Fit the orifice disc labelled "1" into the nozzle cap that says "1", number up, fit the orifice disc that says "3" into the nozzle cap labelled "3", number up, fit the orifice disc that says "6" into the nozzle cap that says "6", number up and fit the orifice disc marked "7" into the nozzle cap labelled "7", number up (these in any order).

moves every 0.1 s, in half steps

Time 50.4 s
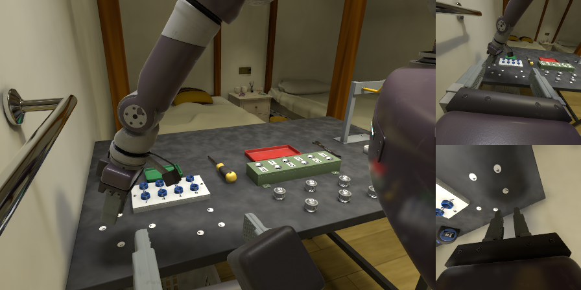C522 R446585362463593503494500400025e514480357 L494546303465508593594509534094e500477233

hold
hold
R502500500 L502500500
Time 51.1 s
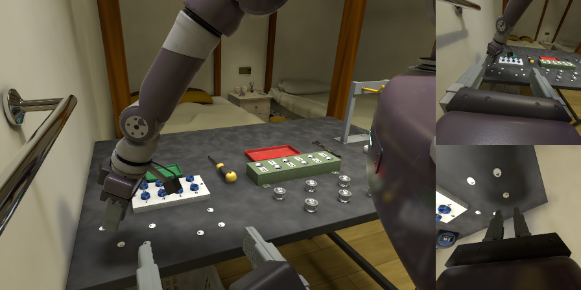C522 R446590362463593503493500400025e513485357 L494552303465508593594509534094e500483233

R502546502e500548500 L502546500e500548500
R502538500e500540500 L502538502e500540500
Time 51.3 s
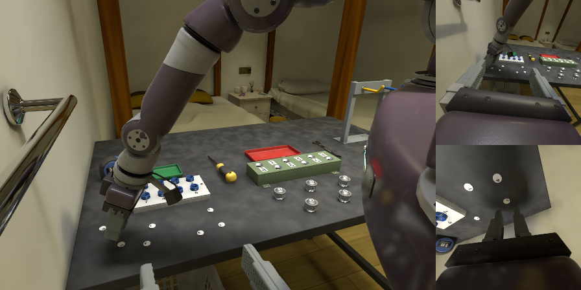C522 R446596362463593503493500400025e514491357 L494557303465508593594509534094e500488233

R502522500e502528498 L502524502e502526502
Re502510500 L504508500e500510500
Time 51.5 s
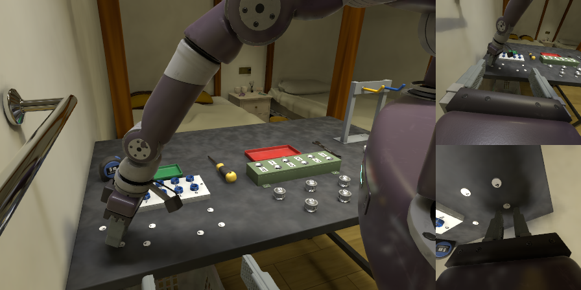C522 R446599362463593503493500400025e514494357 L494560303465508593594509534094e500491233

Re500502500 Le502502500
hold
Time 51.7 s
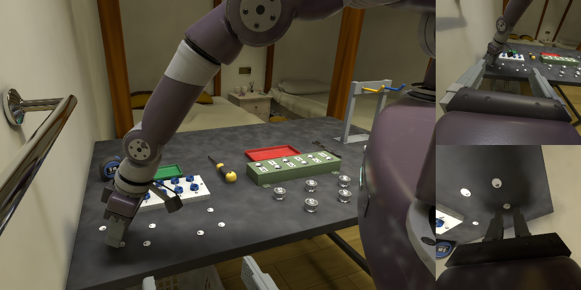C522 R445599362463593503493500400025e514494357 L494560303465508593594509534094e500491233

hold
hold
R502500502
